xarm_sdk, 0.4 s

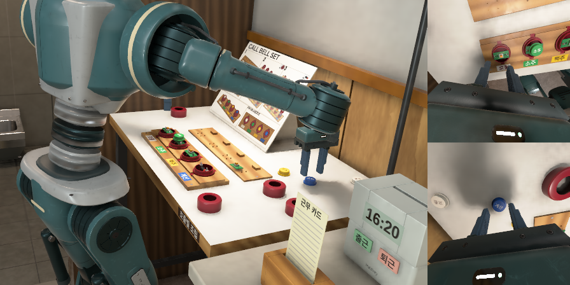R 503 -295 40, 0 0 -100, -94 34 0, 42. L 387 180 117, 0 0 -100, -69 -72 0, 36. Base. Camera -546 -920 575, 67 64 -37, 71 -70 7
right.set_servo_cartesian([503.1, -295.0, 39.7, -179.8, -0.1, -109.8])
right.set_gripper_position(324)
left.set_servo_cartesian([387.3, 180.0, 116.8, -179.9, -0.2, -43.7])
left.set_gripper_position(275)
base.move(0.0, 0.0, 0.0)

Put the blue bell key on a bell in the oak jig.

right.set_servo_cartesian([502.3, -295.3, 18.1, -179.8, -0.1, -109.8])
left.set_servo_cartesian([387.4, 180.0, 116.8, -180.0, -0.2, -43.7])
base.move(0.0, 0.1, 0.0)
